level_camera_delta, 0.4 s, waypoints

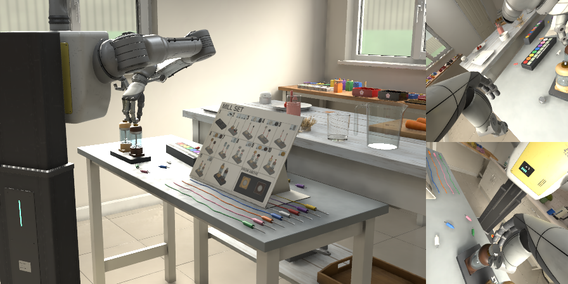R -315 357 2059, -1 100 1, -41 0 -91, 31, tips 15 28 134, 26 74 135, 7 74 135, -11 44 71. L -442 309 2359, 0 100 -3, -99 0 -15, 61, tips 12 -12 134, 25 -89 135, 7 -89 135, -11 -44 71. Base. Camera 529, 0 22 98, 100 0 0

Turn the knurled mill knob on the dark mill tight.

R500500499500404499499t500499501i500500500m500499500r500500500 L500500500500500500500t500500500m500500500r500500500 B500500500
